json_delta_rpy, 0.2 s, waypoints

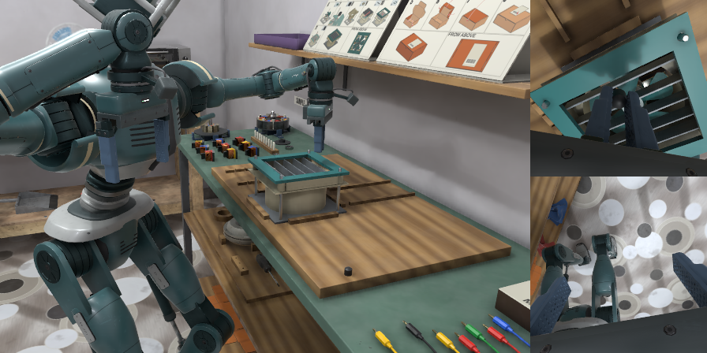R 300 -268 1099, 0 0 -100, 0 -100 0, 110. L 385 352 988, 1 0 -100, 14 -99 0, 15. Base. Camera 814 -831 1333, -43 84 -33, 89 45 1

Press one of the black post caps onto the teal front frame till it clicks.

{"right": {"position": {"x": -0.1, "y": 0.1, "z": 0.1}, "rotation": {"roll": -0.1, "pitch": 0.0, "yaw": 0.0}}, "left": {"position": {"x": -31.7, "y": 43.3, "z": 4.5}, "rotation": {"roll": 0.1, "pitch": 0.3, "yaw": 0.0}, "grip": 0.00}}
